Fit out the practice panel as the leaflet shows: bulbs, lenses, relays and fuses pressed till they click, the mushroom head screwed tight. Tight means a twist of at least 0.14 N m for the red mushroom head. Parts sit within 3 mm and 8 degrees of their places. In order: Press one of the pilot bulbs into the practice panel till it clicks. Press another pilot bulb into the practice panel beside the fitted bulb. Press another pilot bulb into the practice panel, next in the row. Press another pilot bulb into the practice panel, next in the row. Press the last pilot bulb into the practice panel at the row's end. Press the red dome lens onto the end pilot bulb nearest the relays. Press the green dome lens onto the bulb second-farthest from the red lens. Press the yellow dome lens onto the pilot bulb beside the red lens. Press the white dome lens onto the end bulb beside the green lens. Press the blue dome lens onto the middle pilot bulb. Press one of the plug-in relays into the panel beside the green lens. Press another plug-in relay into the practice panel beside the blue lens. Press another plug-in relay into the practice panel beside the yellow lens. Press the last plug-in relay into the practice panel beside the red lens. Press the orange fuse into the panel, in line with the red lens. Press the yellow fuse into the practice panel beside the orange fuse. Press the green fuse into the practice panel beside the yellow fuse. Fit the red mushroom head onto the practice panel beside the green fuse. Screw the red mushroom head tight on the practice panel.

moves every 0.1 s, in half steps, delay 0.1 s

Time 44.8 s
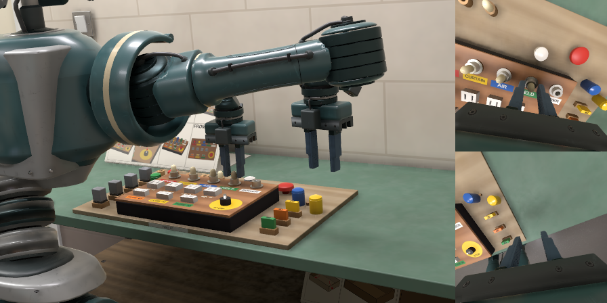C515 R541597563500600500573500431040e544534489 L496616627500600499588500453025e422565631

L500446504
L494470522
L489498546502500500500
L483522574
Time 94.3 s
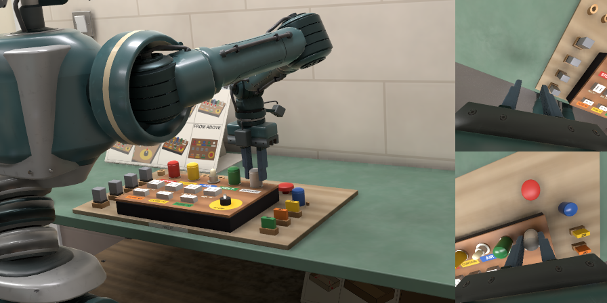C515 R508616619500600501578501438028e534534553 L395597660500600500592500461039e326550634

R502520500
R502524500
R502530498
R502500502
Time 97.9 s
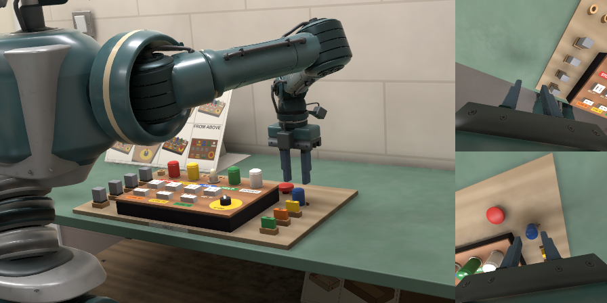C515 R532619611499600501578501437039e540537541 L395597660500600500592500461039e326550634

hold
R498500500
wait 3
R500514500
R500530500
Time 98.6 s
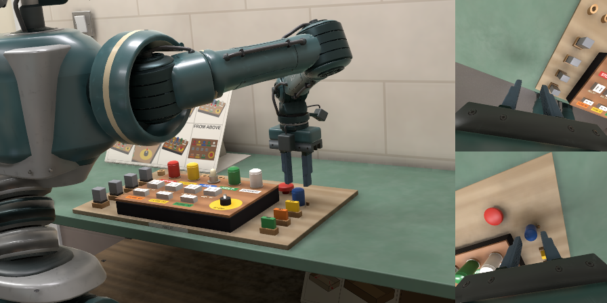C515 R532619611500600501578501437039e541537541 L395597660500600500592500461039e326550634

R500538500
R498536500
R500526500
R500514500
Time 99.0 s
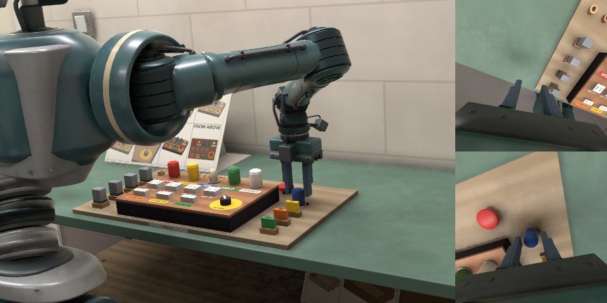C515 R532626611500600501578501437039e540541543 L395597660500600500592500461039e326550634

hold
hold
R500500500500498500492
hold
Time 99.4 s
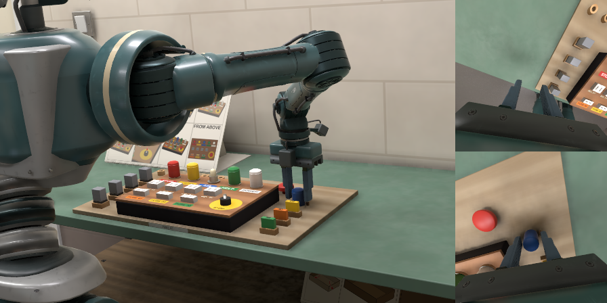C515 R532628611500600501578501437039e540542543 L395597660500600500592500461039e326550634

hold
R500500500500500500492
hold
hold
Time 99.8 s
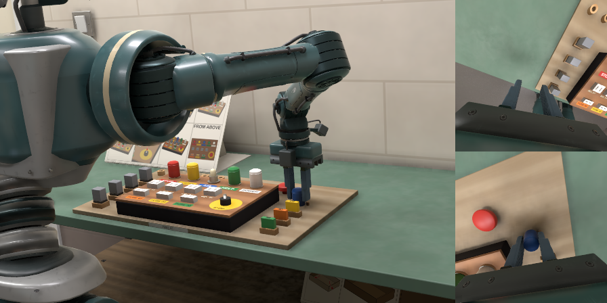C515 R532628611500600501578501438028e540542543 L395597660500600500592500461039e326550634

R500496500
R500480500500500500492
R498460502
R488434506
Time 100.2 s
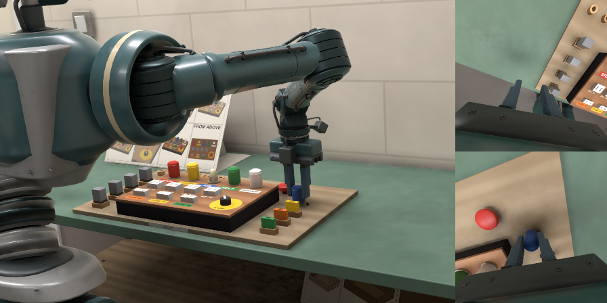C515 R532625611500600501578501438028e540541543 L395597660500600500592500461039e326550634

R474414512502502502500
R450414525504502506500e492456506
R430426535504500508500e484462522
R413448543506498508500e478476536
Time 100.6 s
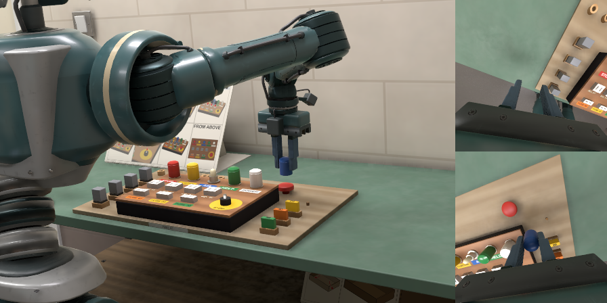C515 R524608615497600503578504437027e540533542 L395597660500600500592500461039e326550634

R403468549508500510500e475486542
R401486551508500510500
R399498551508500510500
R401514549508500510500
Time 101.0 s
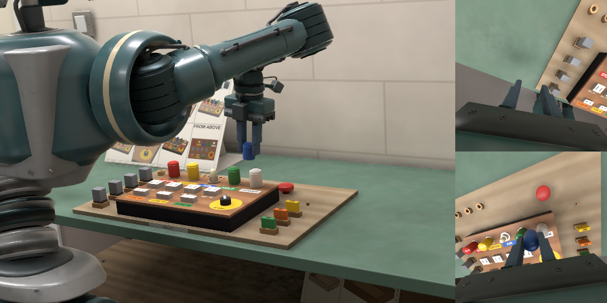C515 R506602624491599508578511438027e534529551 L395597660500600500592500461039e326550634

R409522545508500510500
R432526533506500508500
R460522521504500504500
R480514510
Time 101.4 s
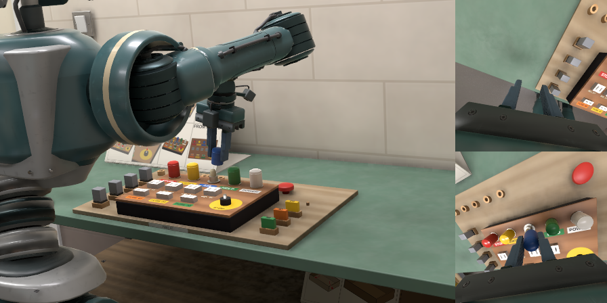C515 R486607634485598512577520439027e527533561 L395597660500600500592500461039e326550634

hold
hold
R500500500
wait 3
R500502500
R500506498
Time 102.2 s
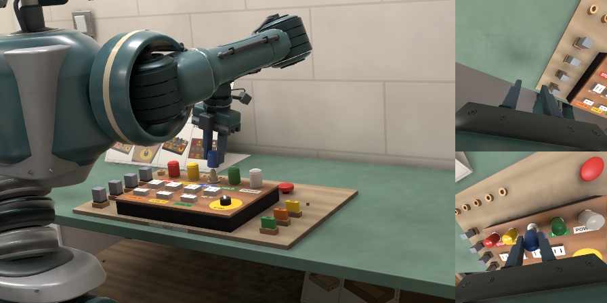C515 R484608635484598513577520439027e526535563 L395597660500600500592500461039e326550634

R500510498
R500510498
R500510500
R500510500
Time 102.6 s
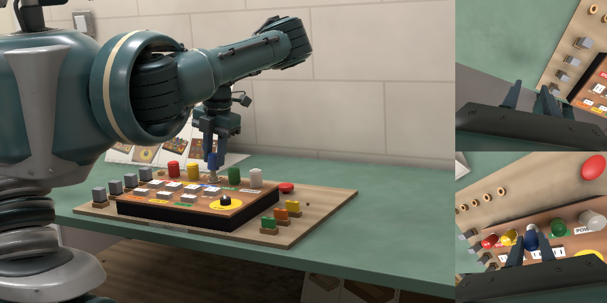C515 R484609634484598513577520439027e526536563 L395597660500600500592500461039e326550634

R500508500
R500508500
R500510500
R500510500
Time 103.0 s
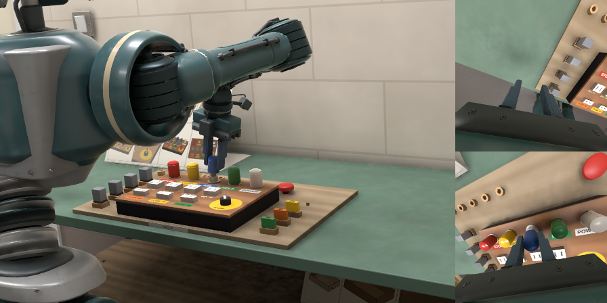C515 R484611634484598513577520439027e526537563 L395597660500600500592500461039e326550634

R500510500
R500510500
R498508502
R496504504
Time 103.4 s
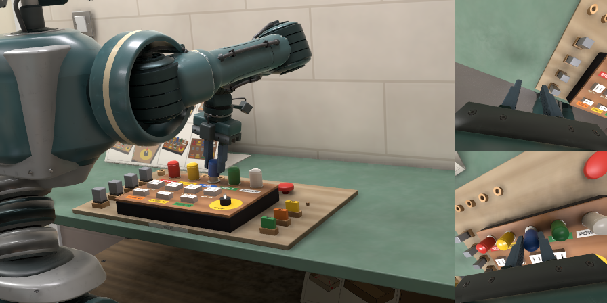C515 R484613634484598513577520439027e526538563 L395597660500600500592500461039e326550634

R494502504
R496502502496500496500
R496504502492500490500
R496504502488500486500
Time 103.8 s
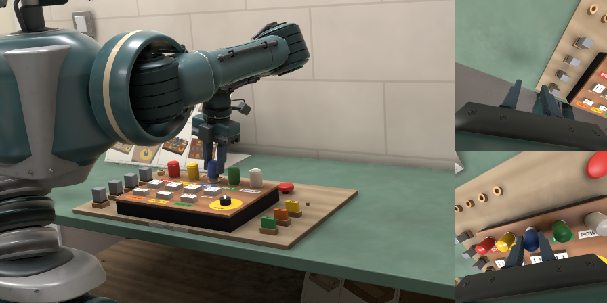C515 R484614635486598512577518439027e524538565 L395597660500600500592500461039e326550634

R498506502488500484500
R498508502488500484500e466492526
R500510500492500488500e474494520
R500510500
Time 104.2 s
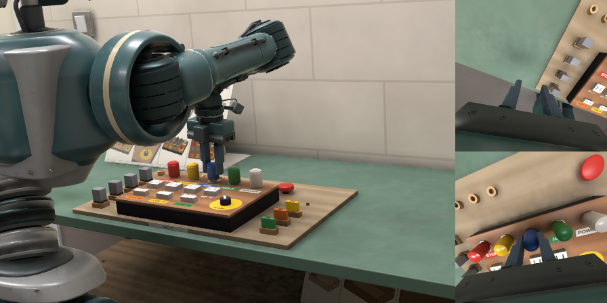C515 R483616635497600503578504438027e518537571 L395597660500600500592500461039e326550634

R500512500
R500512500
R500516500
R500522500
